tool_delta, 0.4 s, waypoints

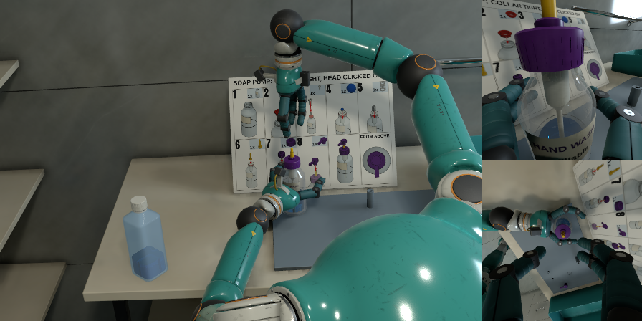R 62 724 1486, 0 100 0, 37 0 93, 49, tips 0 -33 145, 12 33 147, -12 32 147. L 87 885 1529, 54 1 84, 84 12 -54, 76, tips 0 48 145, 12 -46 146, -12 -46 146. Base. Camera 1768, -4 48 88, 100 7 0

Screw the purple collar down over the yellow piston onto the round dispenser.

R500500500500500500501t500500500i500500500m500500500 L509498440499491486501t500500500i500500500m500500500 B500500500
